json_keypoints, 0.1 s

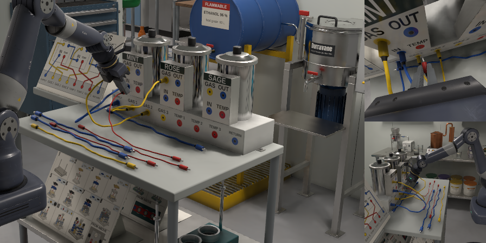R 651 126 126, 53 0 -85, -1 -100 0, 11. Base. Camera -716 -1407 703, 70 64 -32, 68 -73 2
{"arm": {"points": [586.7, 126.1, 227.9, 650.9, 141.4, 126.4, 650.7, 109.9, 126.4]}, "base": [0.0, 0.0, 0.000]}

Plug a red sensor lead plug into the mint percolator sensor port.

{"arm": {"points": [608.4, 125.2, 228.2, 673.6, 134.6, 127.4, 673.4, 114.2, 127.5]}}
